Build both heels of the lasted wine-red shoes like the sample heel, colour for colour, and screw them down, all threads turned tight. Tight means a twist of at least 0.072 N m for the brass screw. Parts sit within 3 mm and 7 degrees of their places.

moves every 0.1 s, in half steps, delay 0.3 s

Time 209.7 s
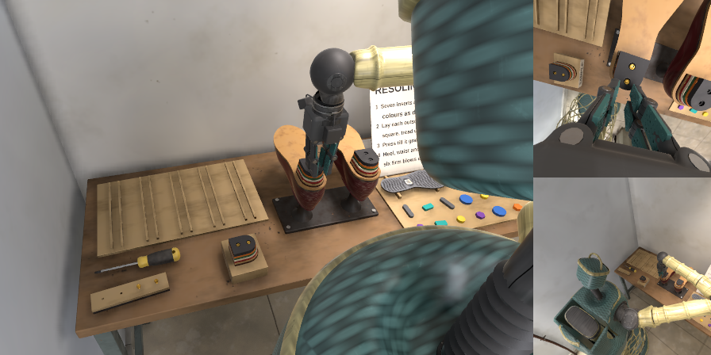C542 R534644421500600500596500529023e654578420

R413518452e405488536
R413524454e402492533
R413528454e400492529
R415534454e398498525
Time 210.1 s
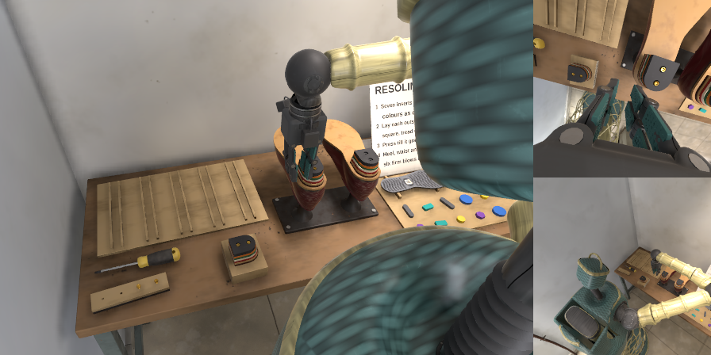C542 R520644414501600500596499529023e639573425

R417540454e398504521
R419546456e398510519
R421550459e399516515
R421550459e399518511
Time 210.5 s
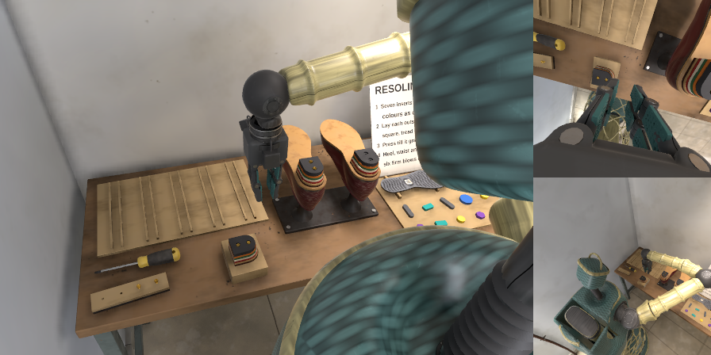C542 R501650404501600500596499529023e616572432

R421550459e399522507
R421550457e400524503
R421552457e400528499
R423552459502500502500e402528495
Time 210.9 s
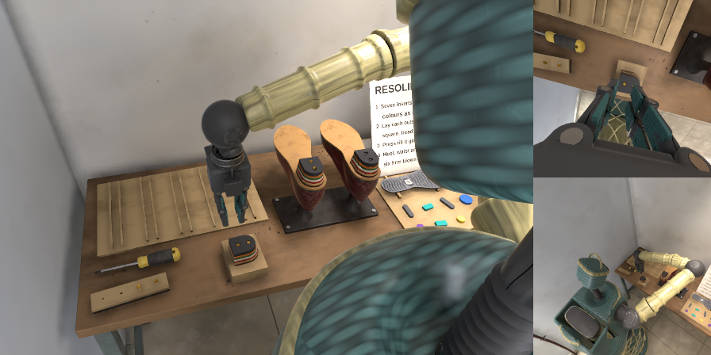C542 R483661394501600500596499529023e593574435

R423552459e404530491
R421550459e407532488
R421550461e409534484
R421550461e409536480
